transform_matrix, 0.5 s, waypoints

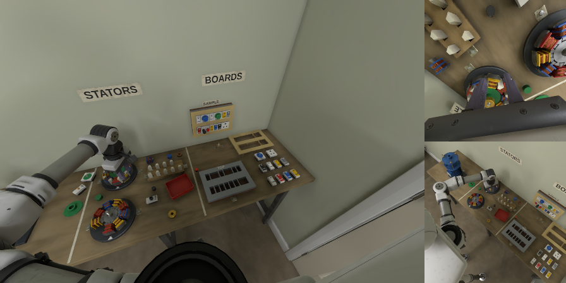R 742 220 91, 4 9 -100, -92 40 0, 34. Base. Camera 249 -26 645, 69 -23 -68, -32 -95 0
matrix: -0.397 -0.917 0.038 0.742 -0.913 0.398 0.090 0.220 -0.098 0.001 -0.995 0.091; gripper: 0.034
base: 0.000 0.000 0.000

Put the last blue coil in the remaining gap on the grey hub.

matrix: -0.974 -0.171 0.150 0.829 -0.168 0.985 0.033 0.149 -0.154 0.007 -0.988 0.080
